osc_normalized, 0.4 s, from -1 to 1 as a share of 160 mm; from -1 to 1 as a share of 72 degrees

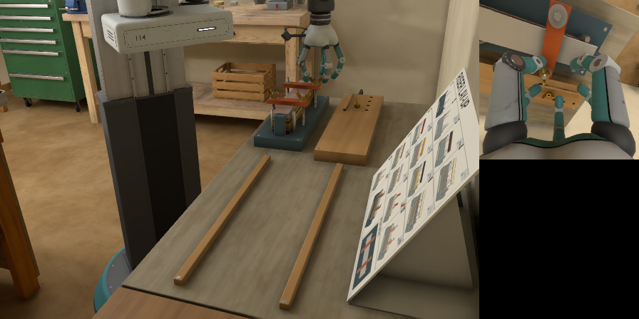R 235 455 94, 1 0 -100, -12 99 0, 72, tips 0 -46 147, 40 -13 146, 25 35 146, -25 35 146, -41 -13 146. Camera 1382 -328 491, -82 37 -44, 43 90 -5

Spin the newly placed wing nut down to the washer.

[0.007, 0.005, 0.078, 0.002, -0.001, -0.003, 0.14, 0.000, 0.009, -0.002, 0.000, 0.000, 0.000, 0.000, 0.000, 0.000, -0.001, -0.006, 0.000, 0.000, 0.000, 0.000]
